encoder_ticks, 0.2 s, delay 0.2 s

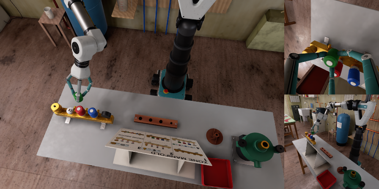R joints 62 86 -91 124 41 -64 -23, 494 -510 139, 38 -26 -89, 26 95 -17, 33, tips 0 -21 197, 20 13 199, -20 13 199. Torso joints 472. Base. Camera 825 -108 947, -44 -9 -89, -18 98 -2
2759,3030,1013,3456,2520,1324,1785,33,0,-21,197,20,13,199,-20,13,199,472,0,0,2048

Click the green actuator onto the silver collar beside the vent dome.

2866,2963,1009,3304,2686,1318,1529,35,0,12,184,-25,-13,175,25,-18,173,472,0,0,2048
